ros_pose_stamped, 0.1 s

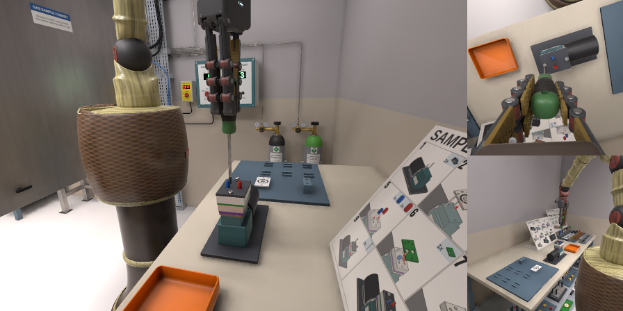R 404 -482 312, -1 1 -100, 45 89 0, 30. Camera 426 -908 336, -4 96 -28, 100 3 -3
pose: {position: {x: 0.4037, y: -0.4824, z: 0.3123}, orientation: {x: -0.231, y: -0.973, z: -0.002, w: 0.004}}
gripper: {position: 0.0302}

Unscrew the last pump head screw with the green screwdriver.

pose: {position: {x: 0.3992, y: -0.4799, z: 0.3045}, orientation: {x: -0.244, y: -0.970, z: -0.001, w: 0.004}}
gripper: {position: 0.0001}
